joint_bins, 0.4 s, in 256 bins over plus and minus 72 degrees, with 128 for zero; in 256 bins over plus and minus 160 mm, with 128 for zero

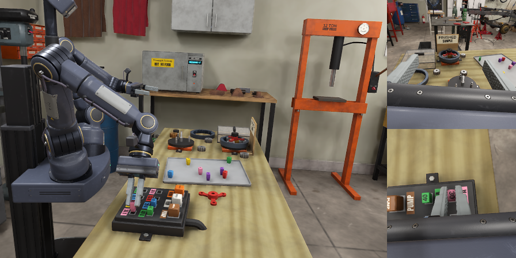R joints 62 15 39 106 105 -66 114, 341 -553 73, -10 -59 -80, -98 18 -1, 13. L joints 44 -29 -1 140 90 60 49, 360 272 265, 94 -34 -7, -35 -94 -6, 110. Torso joints 410. Base. Camera 411 -1292 472, 11 96 -25, 99 -10 5

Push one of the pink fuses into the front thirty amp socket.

127 131 127 129 125 129 132 0 128 128 128 128 128 128 128 255 128 128 128 128
